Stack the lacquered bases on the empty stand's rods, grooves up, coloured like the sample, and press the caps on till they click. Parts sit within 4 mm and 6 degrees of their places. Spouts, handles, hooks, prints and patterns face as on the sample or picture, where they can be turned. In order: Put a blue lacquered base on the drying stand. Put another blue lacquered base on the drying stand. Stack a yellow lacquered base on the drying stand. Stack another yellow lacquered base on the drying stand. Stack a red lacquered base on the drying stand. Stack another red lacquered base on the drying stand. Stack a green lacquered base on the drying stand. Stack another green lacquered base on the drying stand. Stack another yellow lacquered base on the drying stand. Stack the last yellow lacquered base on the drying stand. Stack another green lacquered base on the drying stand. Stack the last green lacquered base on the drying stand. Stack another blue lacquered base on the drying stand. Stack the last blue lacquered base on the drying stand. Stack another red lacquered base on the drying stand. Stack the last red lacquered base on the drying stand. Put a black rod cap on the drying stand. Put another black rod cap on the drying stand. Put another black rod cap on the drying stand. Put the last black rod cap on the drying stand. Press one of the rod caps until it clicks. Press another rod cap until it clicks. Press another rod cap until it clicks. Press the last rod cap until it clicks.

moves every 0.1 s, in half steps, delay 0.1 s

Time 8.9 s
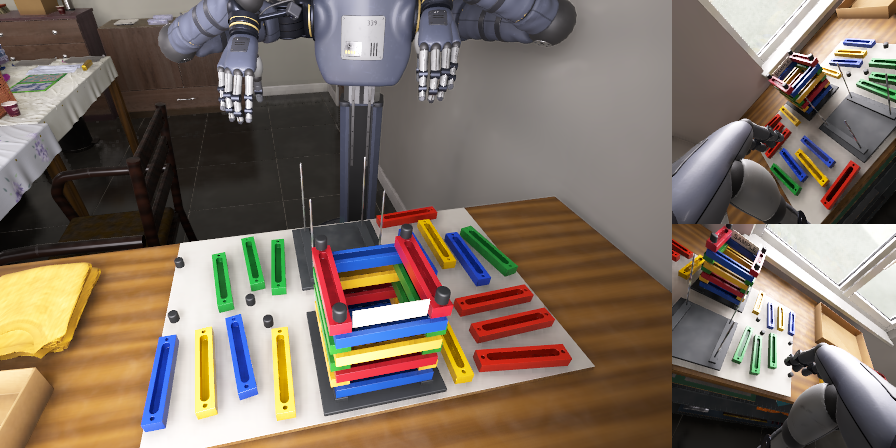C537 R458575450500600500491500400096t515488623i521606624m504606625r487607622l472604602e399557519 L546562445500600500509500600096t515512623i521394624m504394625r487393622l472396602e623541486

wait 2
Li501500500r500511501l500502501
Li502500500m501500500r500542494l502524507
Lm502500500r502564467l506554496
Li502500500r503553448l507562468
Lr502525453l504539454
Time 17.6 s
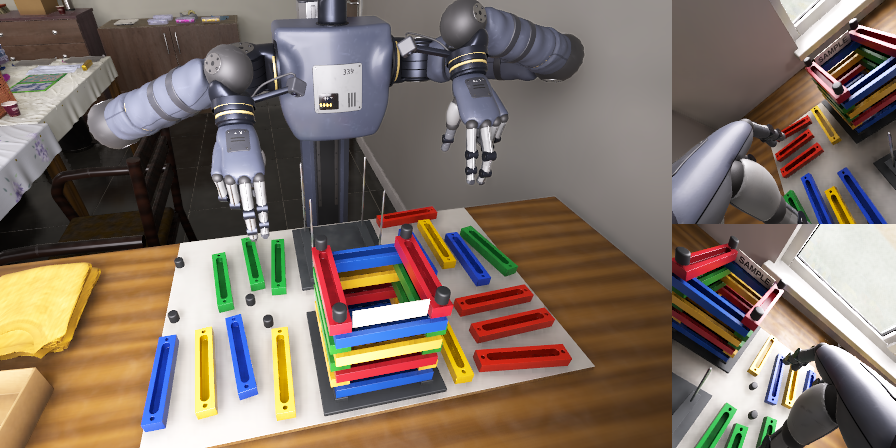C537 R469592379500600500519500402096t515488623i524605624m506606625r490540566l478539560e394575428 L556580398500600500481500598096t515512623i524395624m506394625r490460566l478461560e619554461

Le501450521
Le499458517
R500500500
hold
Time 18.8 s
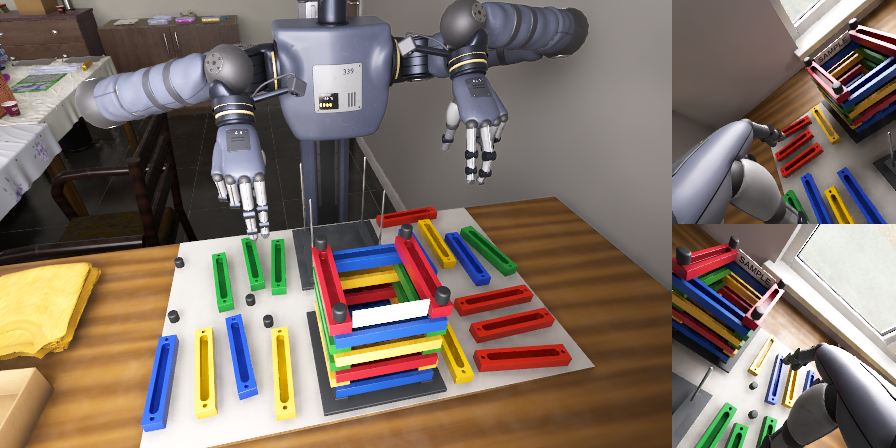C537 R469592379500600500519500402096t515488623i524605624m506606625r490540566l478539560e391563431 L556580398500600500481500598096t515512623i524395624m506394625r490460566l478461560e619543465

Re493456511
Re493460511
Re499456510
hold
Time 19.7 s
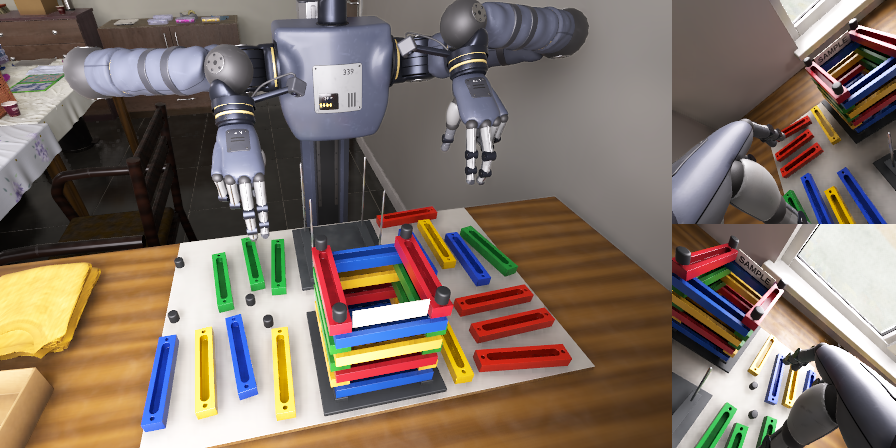C537 R469592379500600500520500402096t515488623i524605624m506606625r490540566l478539560e389553434 L555580398500600500482500598096t515512623i524395624m506394625r490460566l478461560e620544466

R497518480498474504500t500512501i500486500m500488500 L494530509500530504500t500488501i500514500m500512500
R495522477498468504500t500512500i500489500m500488500 L491534508500534504500t500488500i500511500m500512500
R494522475498464504500t500513500i500488500m500488500 L490538511500538504500t500487500i500512500m500512500e523528521
R496522474498464504500t500513500i500487500m500488500 L490538511500538507500t500487500i500513500m500512500e522526524
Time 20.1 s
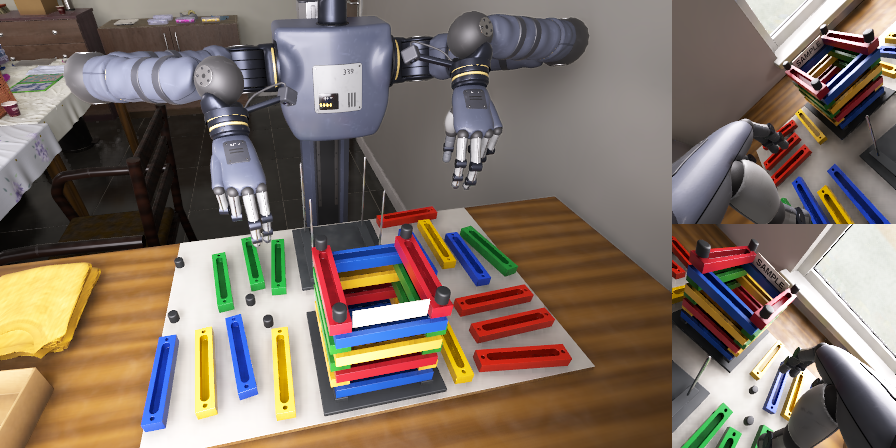C537 R468596374497600499540500408070t515503624i524587625m506591625r490540566l478539560e388556435 L554587400497600500504500600071t515497624i524413625m506409625r490460566l478461560e624550469

R496524474498464504500t500512500i500488500m500488500 L492538510500538507500t500488500i500512500m500512500
R496524474498464504500t500511500i500495500m500488500 L493538511501538506500t500489500i500505500m500512500
R496522474497464502500t500508500i500496500m500495500 L492538510500536504500t500492500i500504500m500505500
R494524475497464502500t500502500m500495500 L491538508500536504500t500498500m500505500
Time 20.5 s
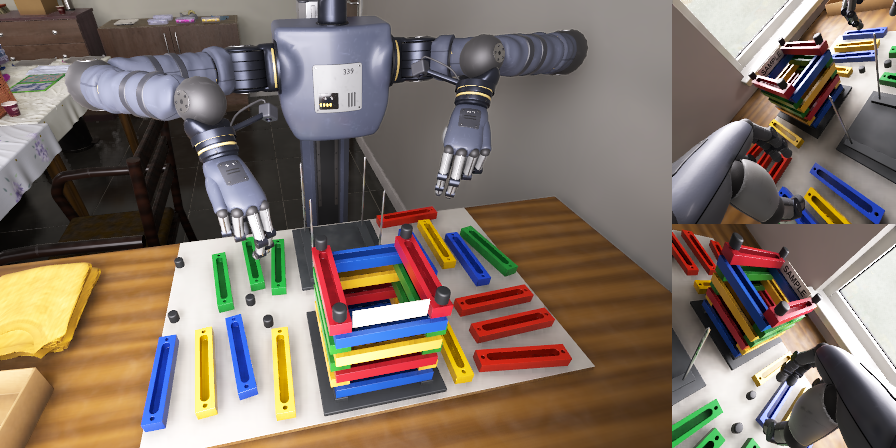C537 R467601369495600497561500420045t515516624i524574625m506577625r490540566l478539560e388558434 L552594402494600502529500596045t515484624i524426625m506423625r490460566l478461560e627555472

R494524475497464502500t500499500i500499500m500499500e504508495 L490538511503538505500t500498500i500502500
R494524475497464502500t500504499i500497499m500496499r500501499 L490538511503538505500t500496499i500503499m500504499
R496522474495464503500t500502500i500499500m500499500r500501500 L492538510503538505500t500498500i500501500m500501500
R496524474495464503500t500505499i500497499m500497499 L492538510503538505500t500496500i500503500m500503500
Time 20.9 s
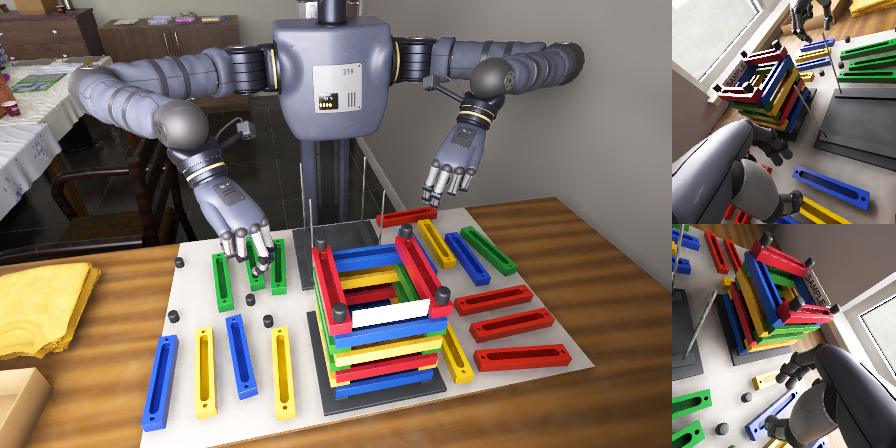C537 R466606364495600493580500439038t515519624i524573625m506573625r490540566l478539560e389561433 L550602404491599506554500584037t515479624i524428625m506428625r490460566l478461560e629561474

R496522474497464502500t500499500i500501500m500501500 L491538508502538503500t500501500i500499500m500499500
R494524475497464502500t500499500m501500500 L491538508502538503500t500501500i500499500
R494524475496464500500m500501501 L489536509505538504500
R494524475496464500500 L490538511505536504500
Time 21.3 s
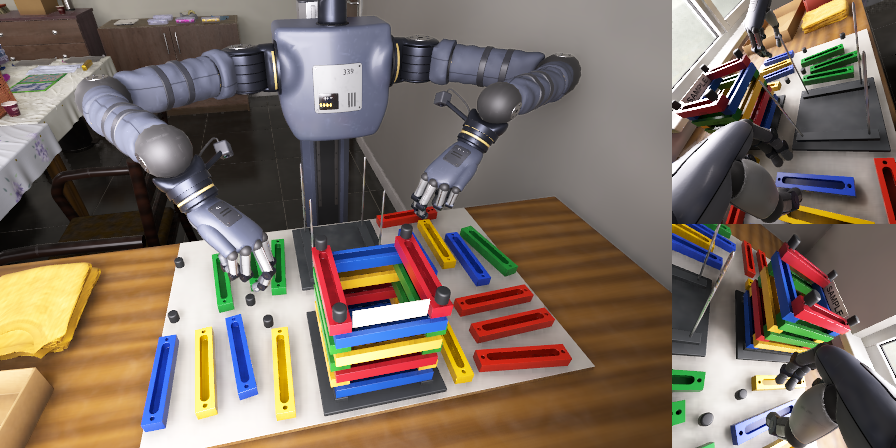C537 R465612357496599489594500466036t515521624i524572625m506572625r490541566l478539560e394566428 L548612407491599511578500563035t515478624i524428625m506428625r490460566l478461560e627568471

R494522475494464501500 L490538511504536502500e488518481
R494524475494464501500e526510481 L489538509504538502500
R494524475496464500500e533508477 L489540509504538502500
R493522474496464500500 L491544508504536502500
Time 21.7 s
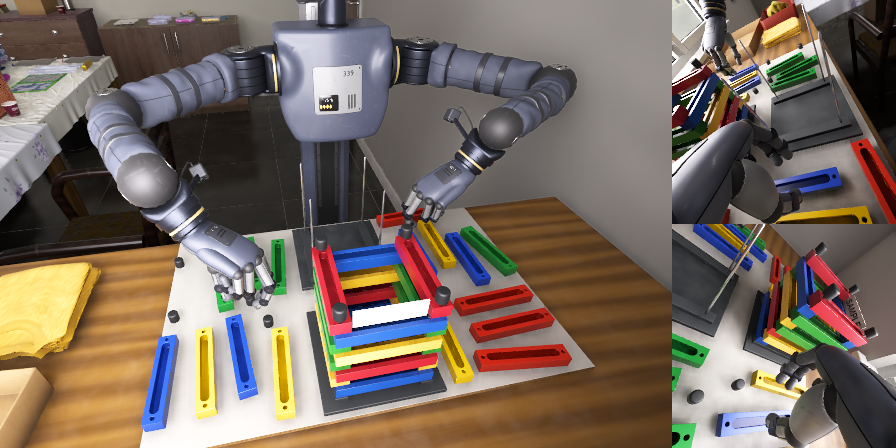C537 R464616352499599485599500489036t515521624i524572625m506572626r490541566l478539560e398569425 L546619409492598516591500542036t515478624i524428625m506427625r490460566l478461560e625571468

R494524475496464500500 L494548506504526500500
R495522473496464500500 L497544502502516499500
R494528475496464500500 L498530504
R493532478496468500500 L499510503500502500500
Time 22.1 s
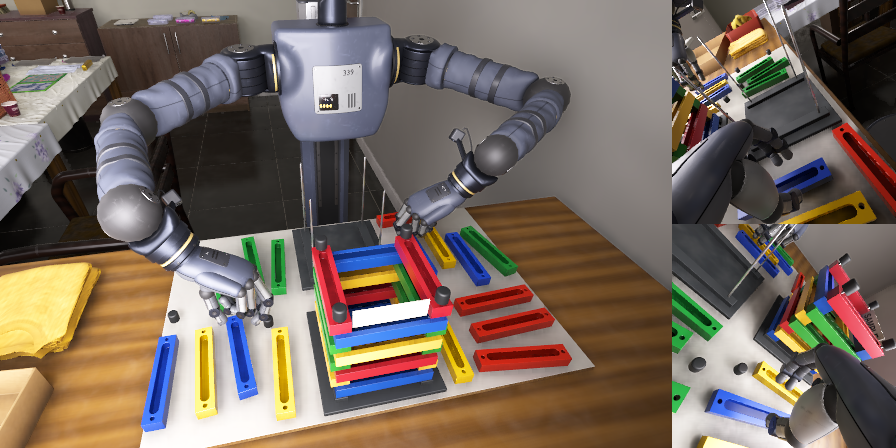C537 R463622346504598482598499519036t515521624i524572625m506572626r490541566l478539560e410573418 L544629410495598520597500522036t515478624i524428625m506427625r490460566l478461560e621578463

R495536484496476500500
R498536489497484499500
R500526496
hold
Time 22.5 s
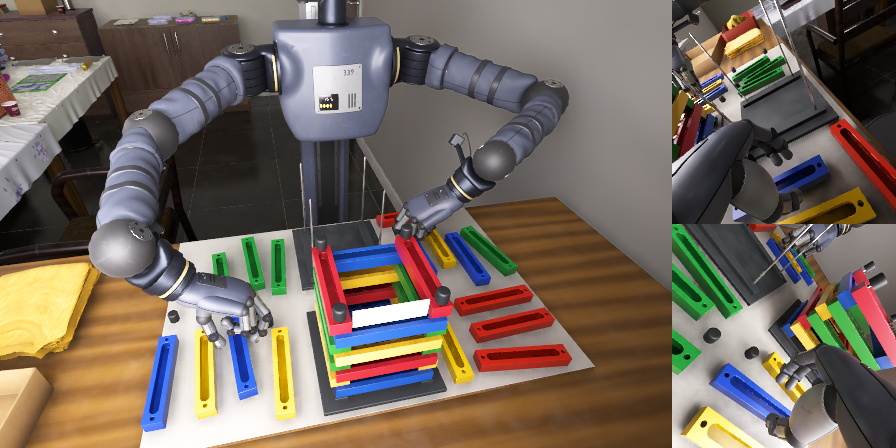C537 R462629343507598481594499534036t515521624i524572625m506572626r490541566l478539560e417576415 L544630410495598520598500522036t515478624i524428625m506427625r490460566l478461560e621578463

hold
R498498501
hold
hold
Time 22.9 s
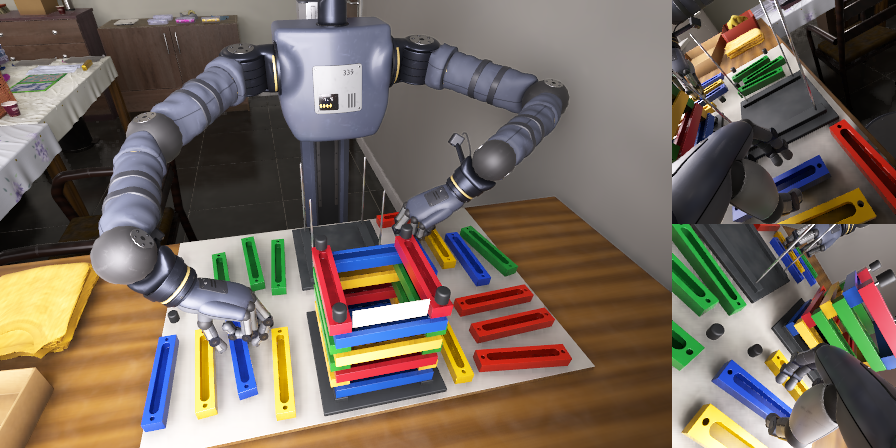C537 R462630343508598481594500534036t515521624i524572625m506572626r490541566l478539560e418577415 L544630410495598520598500522036t515478624i524428625m506427625r490460566l478461560e621578463

R498504497 L502516499
R495508496 L502530499
R496518498 L500534500
R499526498 L500528500
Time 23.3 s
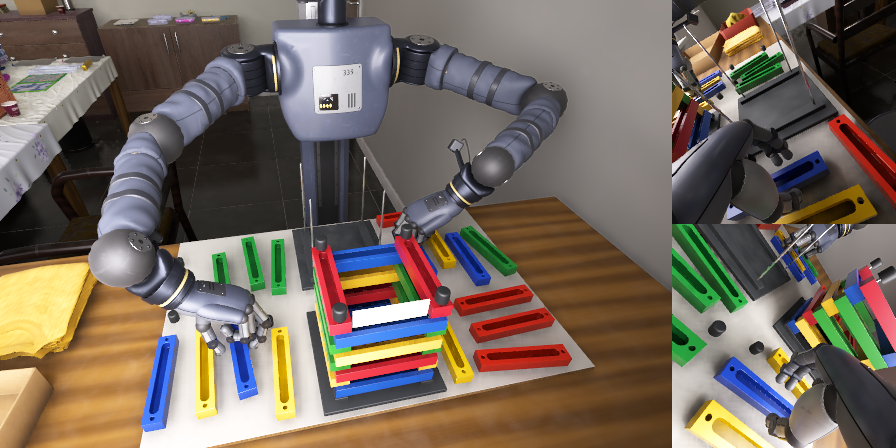C537 R461632342508598481594500534036t515521624i524572625m506572626r490541566l478539560e419578415 L544635410495598520597500522036t515478624i524428625m506427625r490460566l478461560e621580463

R500528500 L498518501
R500524500 L498506501
R498514501
hold
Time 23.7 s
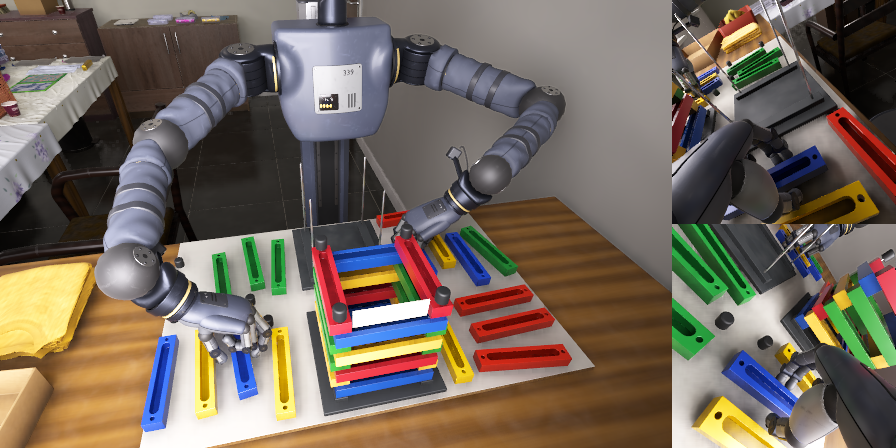C537 R461637342507598481594500534036t515521624i524572625m506572626r490541566l478539560e420580415 L544637410495598520598500522036t515478624i524428625m506427625r490460566l478461560e621581463

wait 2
Lt500492500i500508500m500508500
Lt500489500i500511500m500511500
Lt500489500i500512500m500511500
Lt500497499i499501499m500500499
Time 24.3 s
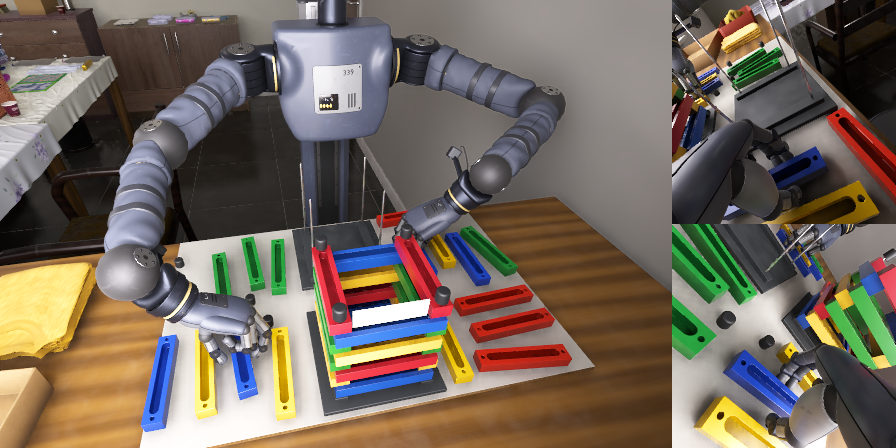C537 R461637342507598481594500534036t515521624i524572625m506572626r490541566l478539560e420580415 L544637410495598520598500522025t515474625i524434626m506434626r490460566l478461560e621581463

Lt501487496i499503498m500503498r500500498l501499498
L500498500t502477492i498507497m500506496r500500497
L500474500t503477492i499510497m500509496l501499497
L500444500500498500500t502477492i498513496m500512495r500500497
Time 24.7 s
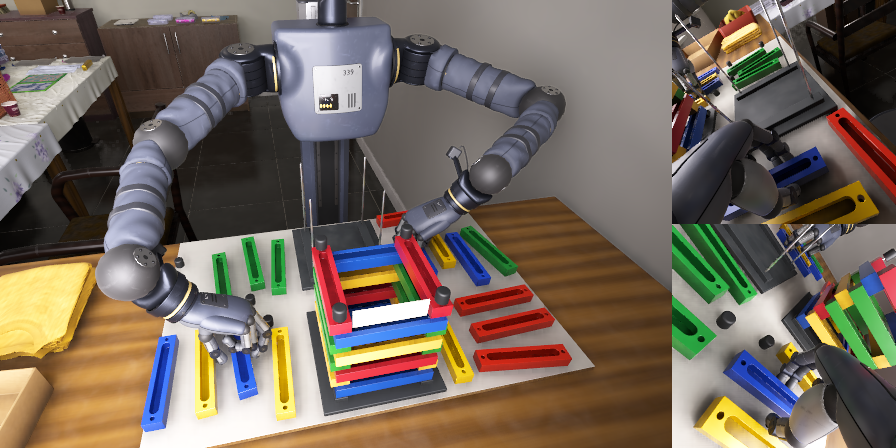C537 R461637342507598481594500534036t515521624i524572625m506572626r490541566l478539560e420580415 L544637410495598520598500522023t515472624i524433625m506433625r490460564l479461558e621581463

L497422502500488500500t502479493r500500497l501500498
R501500502 L494412501500476500500l500500498e515454512
L492414503500468500500t502478493m499512496r500500497l500500498e519452519
L490422504500464500500e516456518
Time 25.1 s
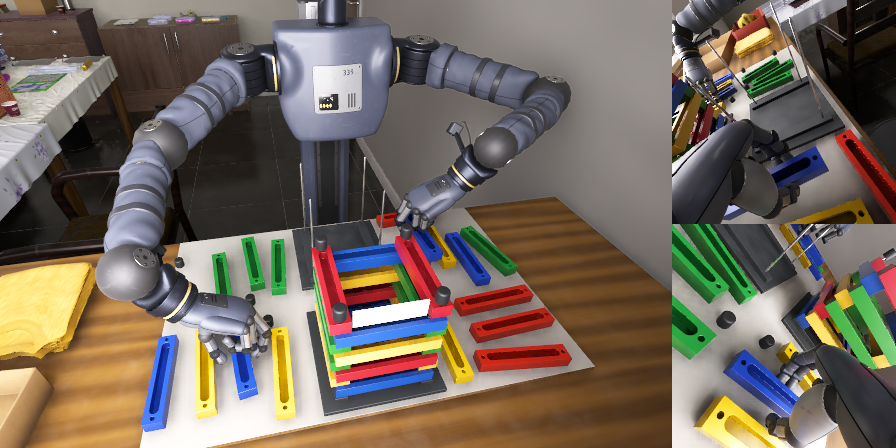C537 R461637342507598481594500534036t515521624i524572625m506572626r490541566l478539560e420580415 L543619410493598519594500534023t515471624i523434625m507433625r490460561l479460555e624572466

R500500500 L490428504500462500500r500499497l500499498e516462518
L490428504501462502500e510460515
L489432505501464502500e510460515
L486434504500464500500r500499498l500499498e504456510
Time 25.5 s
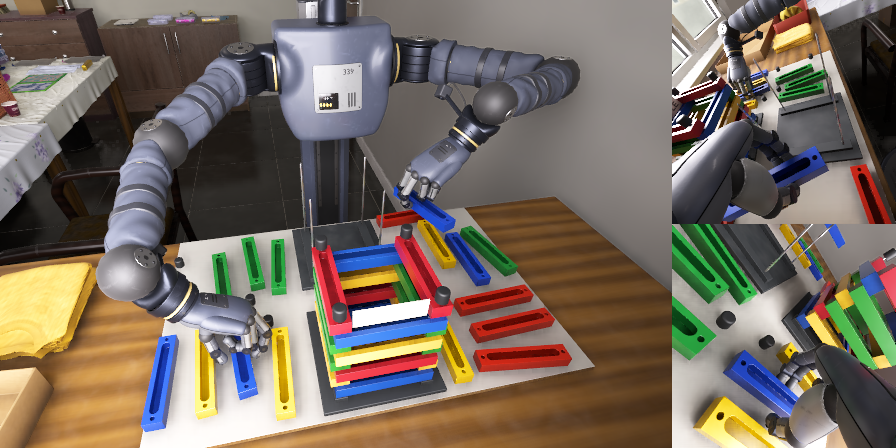C537 R461637342507598481594500534036t515521624i524572625m506572626r490541566l478539560e420580415 L541604411488598517581500558023t515471624i523434625m506434625r490459558l478459553e626563469

L480440506500464500500
L474448507500464500500
L468454509500462500500i499512497r500499499
L463460509500462500500
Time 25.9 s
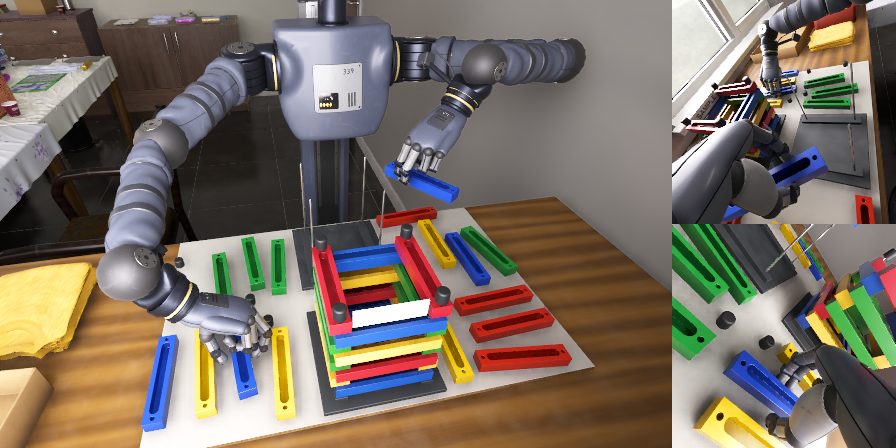C537 R461637342507598481594500534036t515521624i524572625m506572626r490541566l478539560e420580415 L537593412484598513565501576023t515471624i523434625m506434625r490458556l478458551e626557470

L457466510502464499500
L451472512503464501500
L446480512500462500500e459450469
L441486516500462500500e452448464
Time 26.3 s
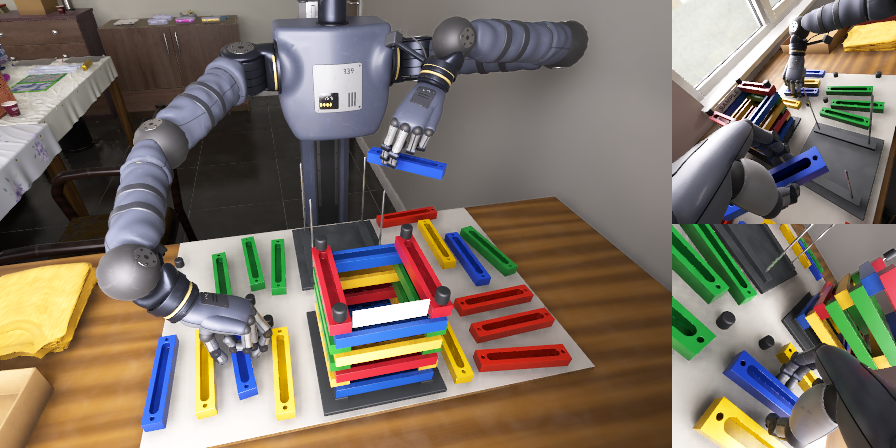C537 R461637342507598481594500534036t515521624i524572625m506572626r490541566l478539560e420580415 L528585414481598509542500591023t515471624i524434625m506434625r490458556l478458551e621548465

L437490516500462500500e440450457
L432496516500464500500e428452453
L430500516500464500500e419452454
L430502516500464500500
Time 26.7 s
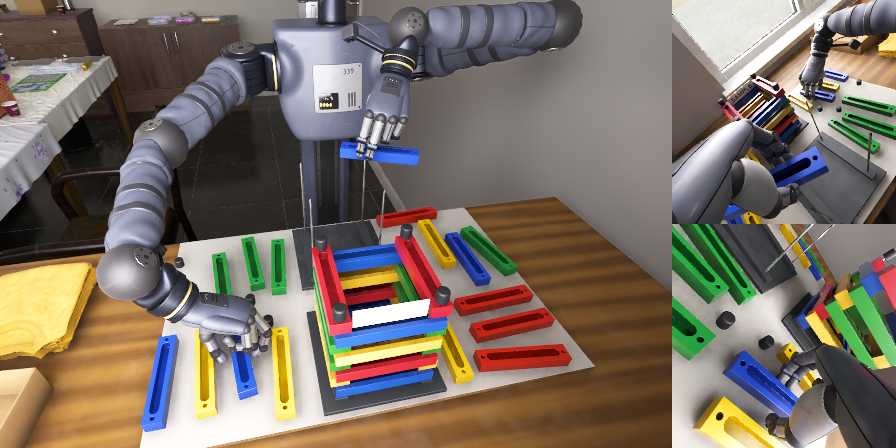C537 R461637342507598481594500534036t515521624i524572625m506572626r490541566l478539560e420580415 L513583417480598503513500599023t515471624i524434625m506434625r490458556l478458551e603534454

L431502517500464500500
L435504517500466500500
L449508513501472502500
L463510509499480503500
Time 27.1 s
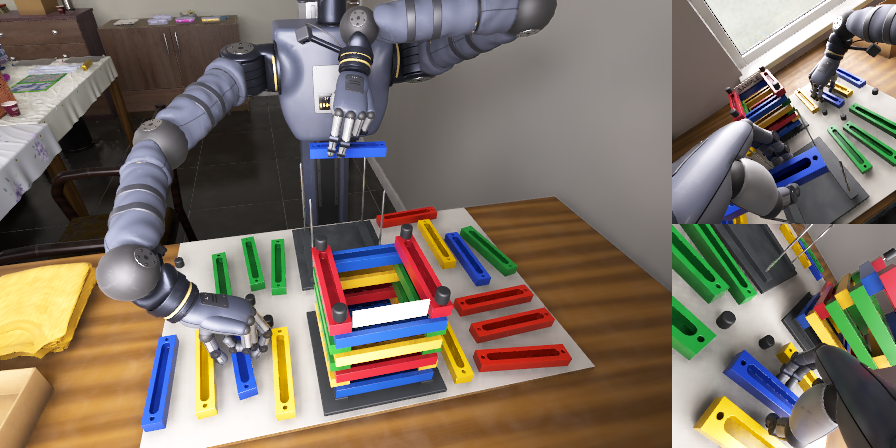C537 R461637342507598481594500534036t515521624i524572625m506572626r490541566l478539560e420580415 L498584420480598497487500599023t515471624i524434625m506434625r490458556l478458551e584527447

L482506504
L495502503500498500500
hold
hold
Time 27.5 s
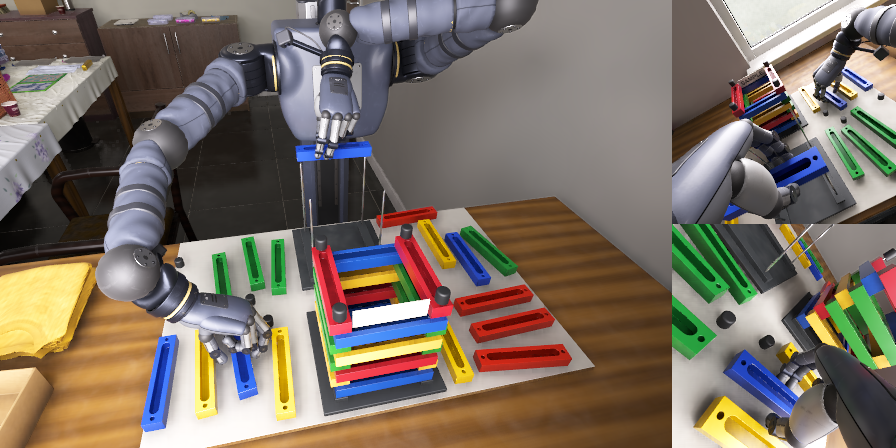C537 R461637342507598481594500534036t515521624i524572625m506572626r490541566l478539560e420580415 L495585421480598496481500598023t515471624i524434625m506434625r490458556l478458551e580527445

L500500500499498498500
L497500499498498497500
L497504499
L498508501499498498500
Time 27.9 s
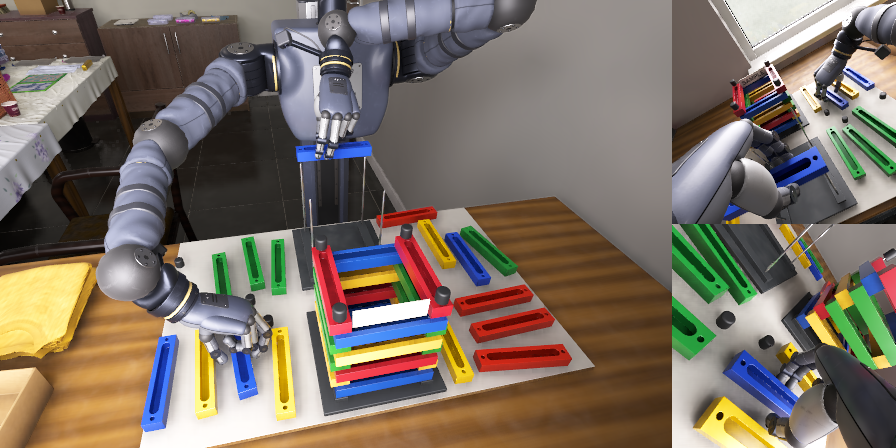C537 R461637342507598481594500534036t515521624i524572625m506572626r490541566l478539560e420580415 L495585421481598495480501598023t515471624i524434625m506434625r490458556l478458551e579526445

L501514502
L501520502
L500526500
L500534500e493510493
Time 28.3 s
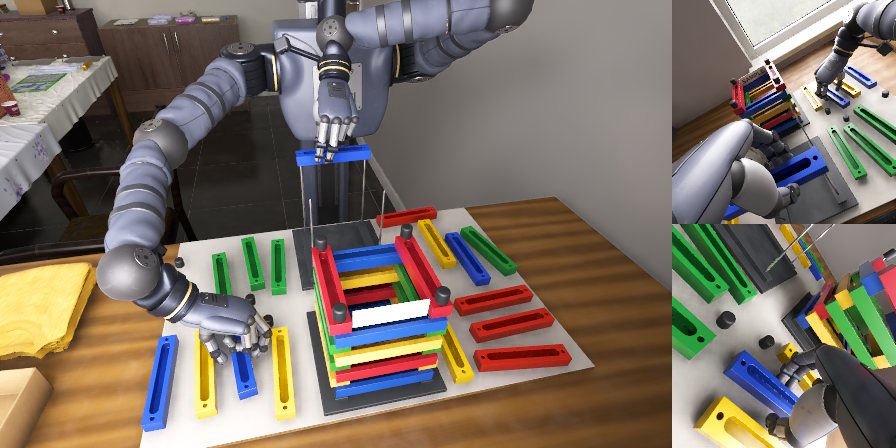C537 R461637342507598481594500534036t515521624i524572625m506572626r490541566l478539560e420580415 L494589421481598494479502598023t515471624i524434625m506434625r490458556l478458551e578528444

L501552502e493518488
L501570502e488530481
L500582500e485540476
L500586500e482544476
